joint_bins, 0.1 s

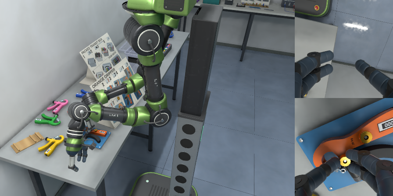R joints -49 15 69 -37 -71 -105, 448 114 51, -2 1 -100, -95 30 2, 10, tips 0 -14 146, 12 11 147, -12 14 147. L joints 39 -17 128 -32 -88 -128, 276 451 198, 0 -2 -100, -11 99 -2, 33, tips 0 26 146, 12 -24 146, -12 -24 146. Torso joints 811. Base. Camera -203 1043 1035, 25 -78 -57, -95 -32 3

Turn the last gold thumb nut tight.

128 128 128 128 128 128 0 128 135 124 128 123 125 128 123 125 128 128 128 128 128 128 66 128 128 128 128 128 128 128 128 128 128 128 128 128
